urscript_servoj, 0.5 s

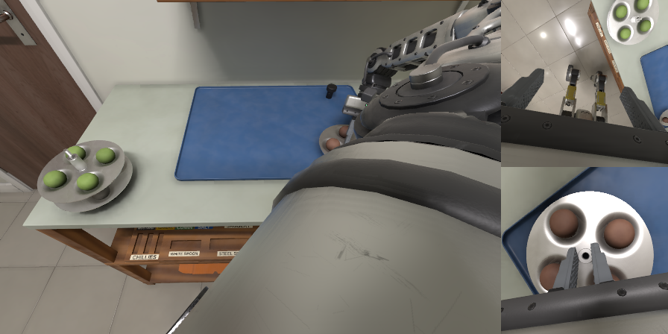R joints 53 104 -100 73 -49 75 -156, 135 -586 34, -15 45 -88, 95 30 0, 20. L joints 141 16 -122 68 -41 98 -138, 461 108 434, 0 0 -100, 0 -100 0, 110. Torso joints 394. Base. Head -51 52. Camera 87 -58 480, 39 -48 -79, -78 -63 0
servoj([0.9241, 1.8094, -1.7461, 1.2728, -0.8515, 1.3134, -2.7224]) # right
rq_move(209) # right
servoj([2.4608, 0.2761, -2.1220, 1.1924, -0.7123, 1.7082, -2.4111]) # left
rq_move(0) # left
set_torso([0.394])
set_base([0.000, 0.000, 0.0000])
set_head([-0.8902, 0.9079])

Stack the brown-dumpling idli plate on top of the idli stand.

servoj([0.9347, 1.8856, -1.6478, 1.3579, -0.9083, 1.3854, -2.6476]) # right
rq_move(255) # right
servoj([2.4616, 0.2771, -2.1218, 1.1913, -0.7121, 1.7099, -2.4122]) # left
set_base([0.000, 0.000, 0.0001])
set_head([-0.8925, 0.9064])
